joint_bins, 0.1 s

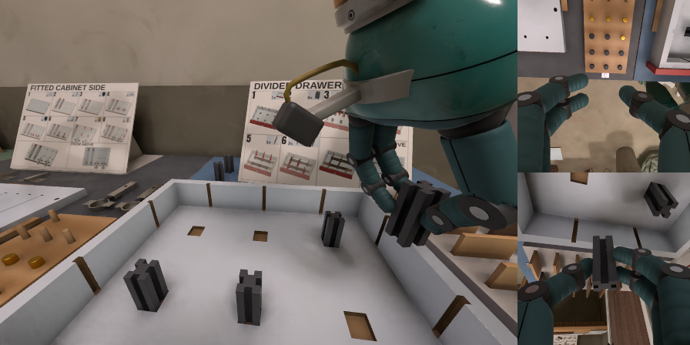R joints 111 53 -93 135 102 -96 108, 285 -190 114, -2 -45 -89, 99 -10 3, 15, tips 0 -16 144, 12 17 146, -12 16 146. L joints 107 91 -76 119 -67 93 -59, 373 289 235, 0 -1 -100, -38 -93 1, 31, tips 0 25 146, 12 -24 147, -12 -23 147. Torso joints 473. Base. Head -15 23. Camera 197 -24 201, 89 -24 -40, -26 -96 0

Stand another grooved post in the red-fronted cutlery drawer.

123 116 125 123 124 132 142 2 128 128 128 128 128 128 128 128 128 128 128 128 128 128 128 128 63 128 128 128 128 128 128 128 128 128 128 128 128 128 128 128
